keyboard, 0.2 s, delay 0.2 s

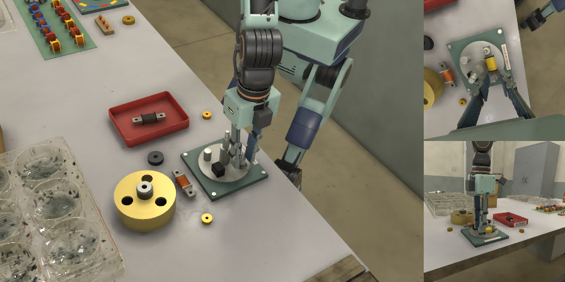R 106 695 649, 0 100 0, 87 0 50, 28. Base. Camera 755, 4 71 70, 100 -5 0

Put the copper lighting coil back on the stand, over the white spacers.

> a1 r42 z40
